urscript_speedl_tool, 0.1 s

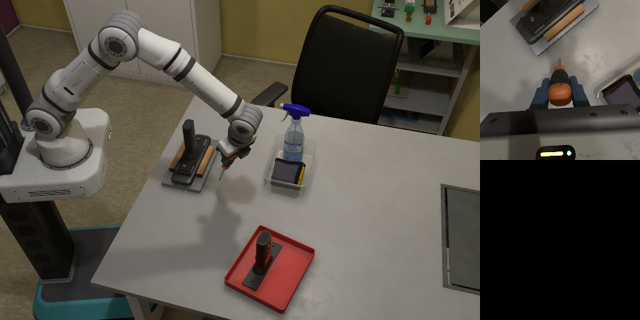R -47 1012 987, -24 93 28, 76 0 65, 31. Base. Camera 1199, -1 72 69, 100 1 0

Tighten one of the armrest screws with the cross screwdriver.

speedl(in_tool([0.079, -0.017, -0.069, -0.03, -0.20, 0.32]), a=5)
rq_move(205)
set_base([0.000, 0.000, 0.00])
